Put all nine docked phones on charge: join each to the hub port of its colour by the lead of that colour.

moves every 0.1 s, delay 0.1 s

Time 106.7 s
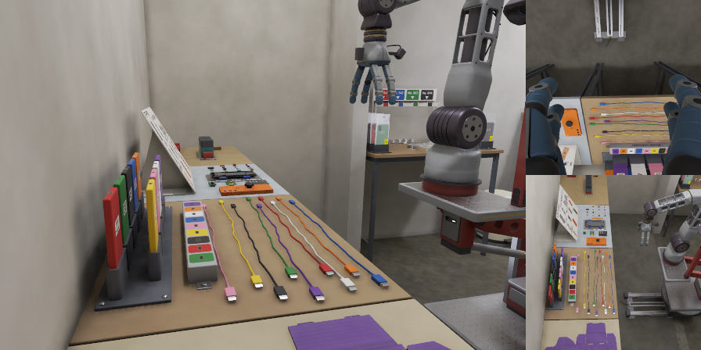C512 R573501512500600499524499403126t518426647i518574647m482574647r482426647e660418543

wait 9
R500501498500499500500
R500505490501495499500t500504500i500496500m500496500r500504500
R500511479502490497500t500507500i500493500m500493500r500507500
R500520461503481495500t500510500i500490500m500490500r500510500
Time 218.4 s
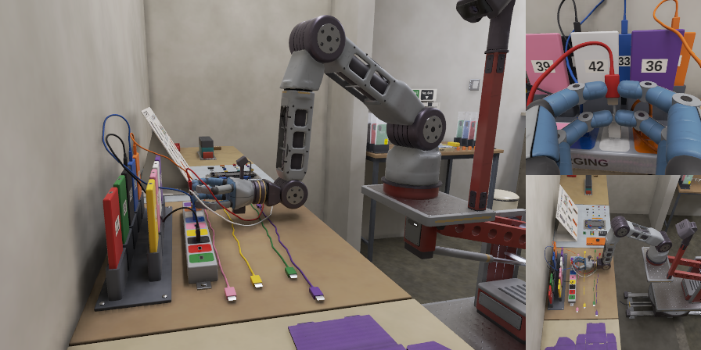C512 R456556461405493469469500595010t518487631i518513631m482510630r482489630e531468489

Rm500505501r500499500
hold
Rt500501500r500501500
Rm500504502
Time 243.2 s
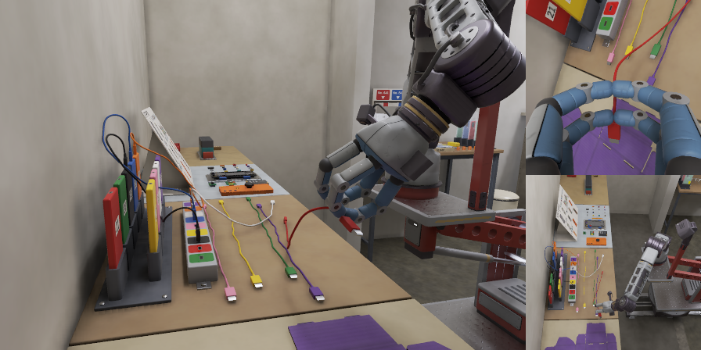C512 R519539373427566515558549565000t519494632i518505633m482508631r482493631e588461447

R449509526527474531500
R448506536527475529500
R449504543525477528500
R449505547523479526500
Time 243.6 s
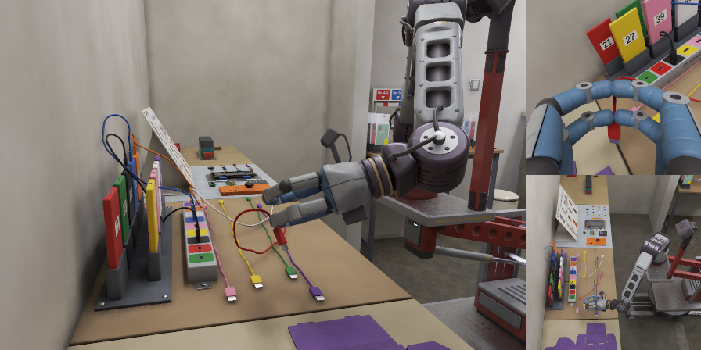C512 R495541387403523502510532594000t519494632i518505633m482508631r482493631e581462449

R451506548521481523500
R453509548519483520500
R459513540514487515500
R466515531508491509500
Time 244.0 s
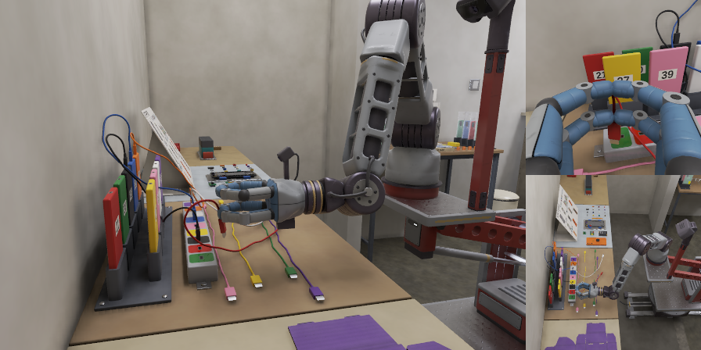C512 R475545405402497481481504598000t519494632i518505633m482508631r482493631e562465456

R477513518504495505500
R486511508
R494506501
R499502500
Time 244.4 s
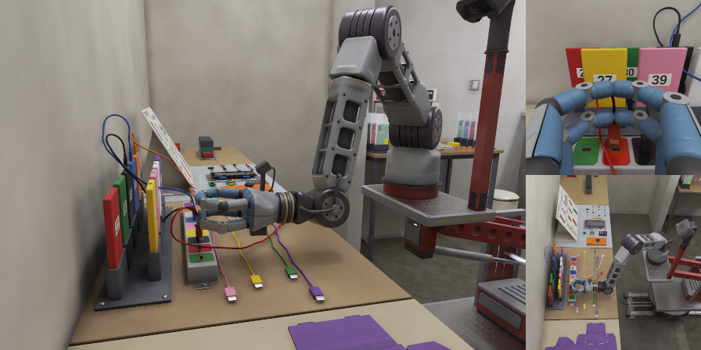C512 R468549410403493476476500597000t519494632i518505633m482508631r482493631e555469458

hold
hold
hold
hold
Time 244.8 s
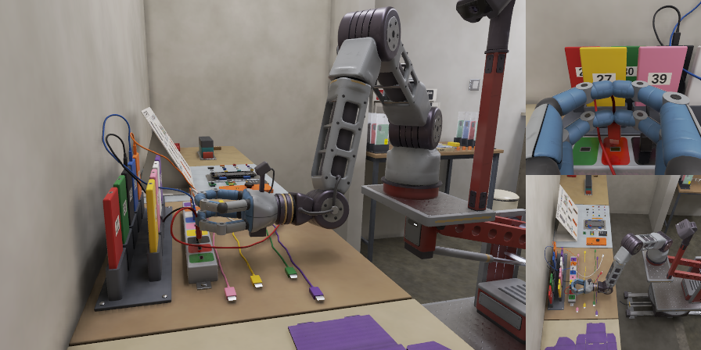C512 R468549410403493476476500597000t519494632i518505633m482508631r482493631e555469458

hold
hold
hold
hold
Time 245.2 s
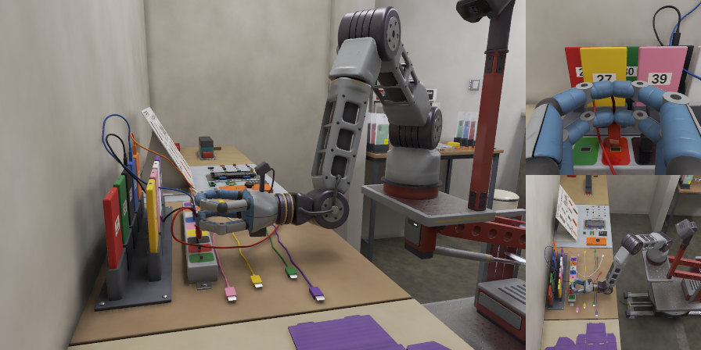C512 R468549410403493476476500597000t519494632i518505633m482508631r482493631e555469458

hold
hold
hold
hold
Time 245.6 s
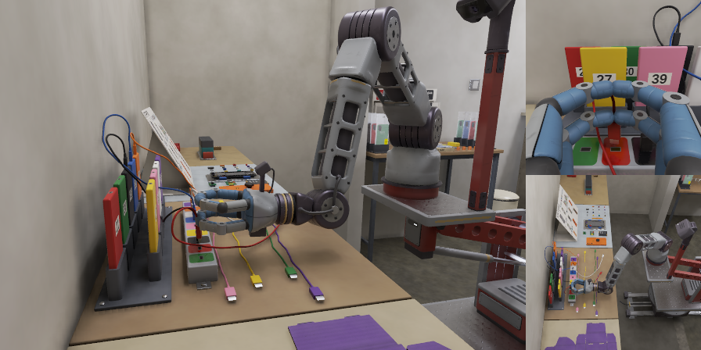C512 R468549410403493476476500597000t519494632i518505633m482508631r482493631e555469458

hold
hold
hold
hold
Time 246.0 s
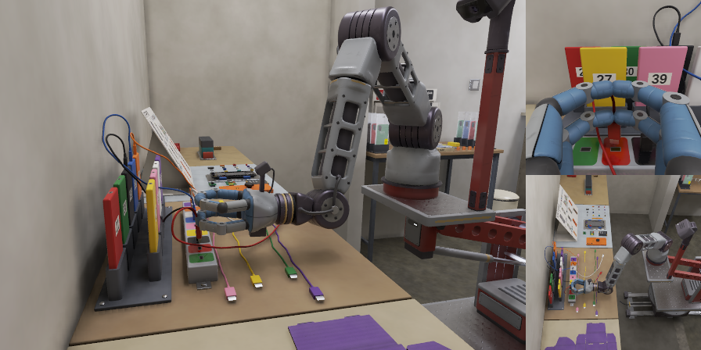C512 R468549410403493476476500597000t519494632i518505633m482508631r482493631e555469458

hold
hold
hold
hold
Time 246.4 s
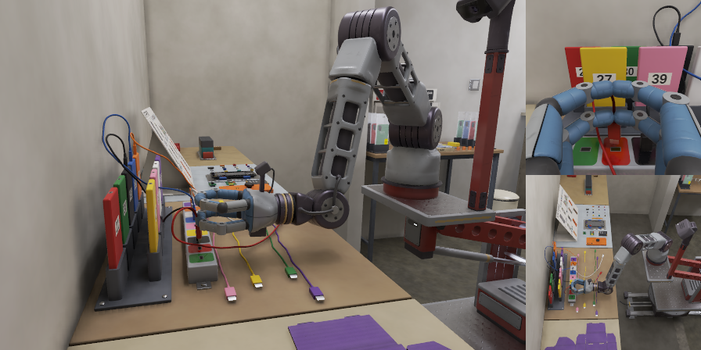C512 R468549410403493476476500597000t519494632i518505633m482508631r482493631e555469458

hold
hold
hold
hold
